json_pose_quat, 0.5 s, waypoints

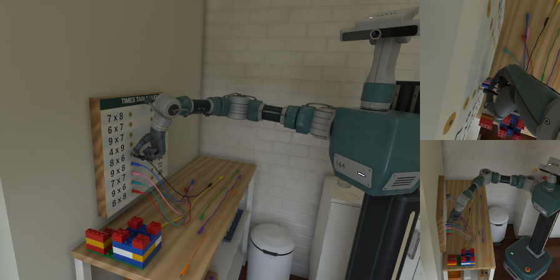R 710 -302 215, 74 23 -63, -43 -57 -70, 1, tips 16 34 107, 19 55 109, 6 45 65, -10 42 58, -21 41 52. Base. Camera 667 543 511, -25 -93 -26, -97 24 5
{"arm": {"position": [0.710, -0.302, 0.215], "rotation": [0.282, -0.824, 0.371, -0.323], "gripper": 0.001, "thumb": [0.016, 0.034, 0.107], "index": [0.019, 0.055, 0.109], "middle": [0.006, 0.045, 0.065], "ring": [-0.010, 0.042, 0.058], "little": [-0.021, 0.041, 0.052]}, "base": [0.000, 0.000, 0.000]}

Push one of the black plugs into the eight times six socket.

{"arm": {"position": [0.710, -0.305, 0.218], "rotation": [0.279, -0.820, 0.368, -0.338], "gripper": 0.000, "thumb": [0.018, 0.039, 0.104], "index": [0.020, 0.051, 0.106], "little": [-0.021, 0.041, 0.053]}, "base": [0.000, 0.000, -0.001]}
